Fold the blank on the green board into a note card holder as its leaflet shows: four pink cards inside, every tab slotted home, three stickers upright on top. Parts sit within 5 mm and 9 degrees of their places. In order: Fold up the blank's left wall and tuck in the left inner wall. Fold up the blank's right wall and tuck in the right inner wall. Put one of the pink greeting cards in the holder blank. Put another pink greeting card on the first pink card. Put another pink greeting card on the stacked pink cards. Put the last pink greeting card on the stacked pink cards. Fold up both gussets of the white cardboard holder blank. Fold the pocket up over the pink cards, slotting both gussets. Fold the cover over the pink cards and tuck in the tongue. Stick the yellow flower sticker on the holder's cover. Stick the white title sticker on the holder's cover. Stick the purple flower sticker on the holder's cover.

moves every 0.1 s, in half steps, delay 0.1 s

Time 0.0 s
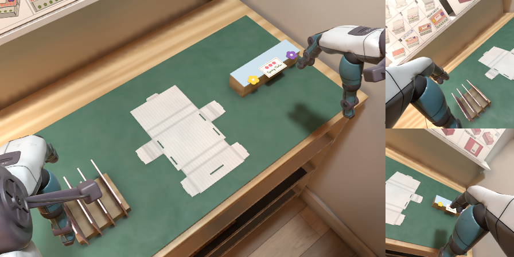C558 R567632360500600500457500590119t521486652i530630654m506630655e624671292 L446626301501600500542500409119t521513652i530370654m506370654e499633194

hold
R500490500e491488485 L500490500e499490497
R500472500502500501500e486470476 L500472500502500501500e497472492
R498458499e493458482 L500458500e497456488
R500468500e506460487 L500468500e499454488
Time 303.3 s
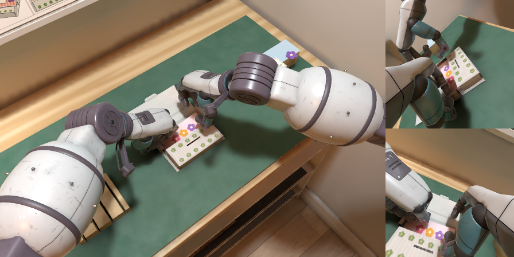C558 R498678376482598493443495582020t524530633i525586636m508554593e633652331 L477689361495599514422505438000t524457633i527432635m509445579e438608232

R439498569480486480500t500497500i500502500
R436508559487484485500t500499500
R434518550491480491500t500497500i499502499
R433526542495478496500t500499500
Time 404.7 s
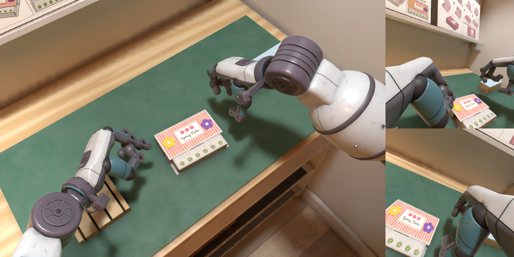C558 R518667376486599496449497586031t524522636i524594638m509554592e636663314 L471665343567562541530527409000t530446600i526441653m509446593e433613187

hold
L500502500
hold
R501498498t499498503i499502503 L501498498
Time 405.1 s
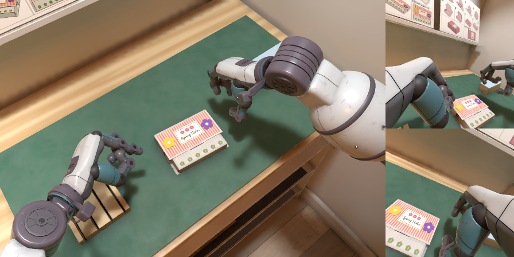C558 R518667376486599496449497586031t524522636i524594638m509554592e636663314 L468663339568562541530527409000t530446600i526441653m509446593e433612183

R506488492t498498503i499503504 L506480481
R509478484t499499503i499501502 L510462463
R512470479t499496506i499503505 L514454454e481448459
R512472477t499499503i500501502 L515460456e484452462
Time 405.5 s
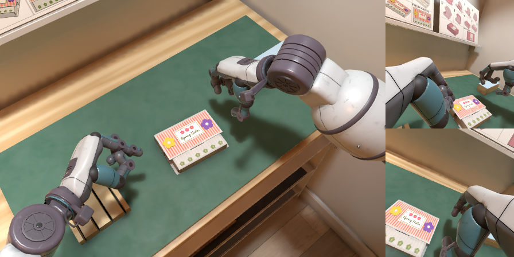C558 R519666375486599496449497586035t523521638i523596641m509554592e636663314 L469660336568562541530527409000t530446600i526441653m509446593e431608179

R513472482t498496507i499503506 L510472474e493472475
R512470483t500498505i500500501
R512472483t500497506i499503506
R510476483t501496506i500502507
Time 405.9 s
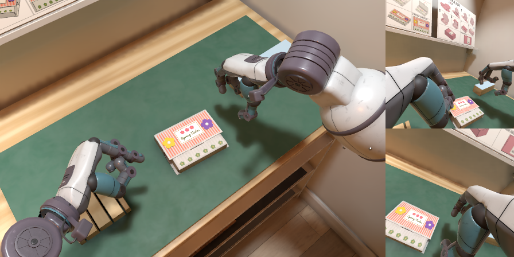C558 R522658370486599496449496586040t521516646i522599646m509554592e638662314 L471652329567562541530527409000t530446600i526441653m509446593e429601173

R506482487t498497505
Rt499498503i500503504
Rt500500502
Rt502499501
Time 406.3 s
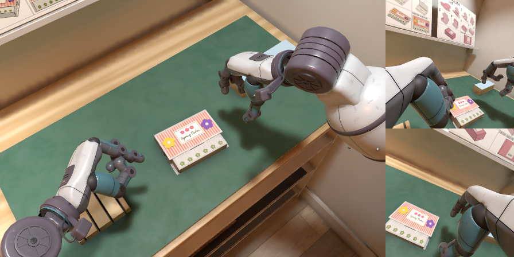C558 R524655367486599496449496586045t520513652i522602654m509554592e638662314 L471653329568561541530527409000t530446600i526441653m509446593e429601173

Rt503498501
Rt500499500
hold
hold
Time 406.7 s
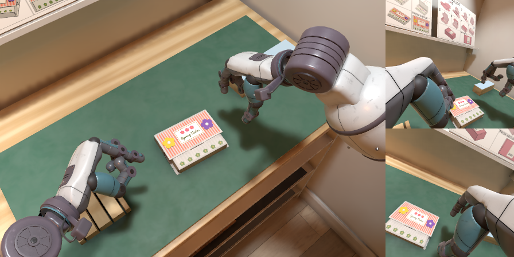C558 R524655367486599496449497586048t523512653i522605654m509554592e638662314 L471653329568561541530527409000t530446600i526441653m509446593e429601173

hold
hold
hold
hold
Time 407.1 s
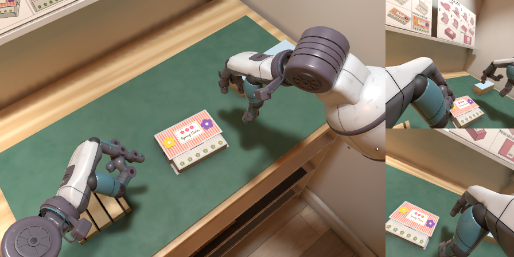C558 R524655367486599496449497586047t522512653i522605654m509554592e638662314 L471653329568561541530527409000t530446600i526441653m509446593e429601173

hold
hold
hold
hold
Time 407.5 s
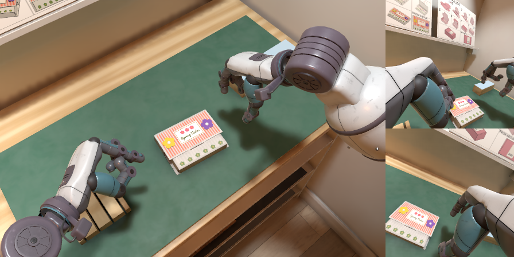C558 R524655367486599496449497586047t522512653i522605654m509554592e638662314 L471653329568561541530527409000t530446600i526441653m509446593e429601173

done
